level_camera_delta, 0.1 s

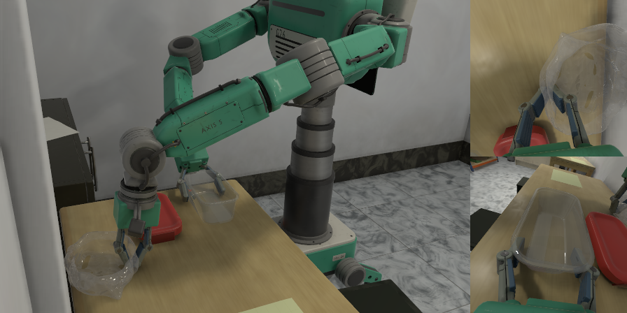R -59 525 967, 34 50 -80, -92 0 -39, 78. L -176 525 701, -13 99 -5, -91 -14 -39, 2. Base. Camera 543, 1 40 92, 100 -3 0

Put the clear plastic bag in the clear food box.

R500500500500500500491 L501496501500500500498 B500500500
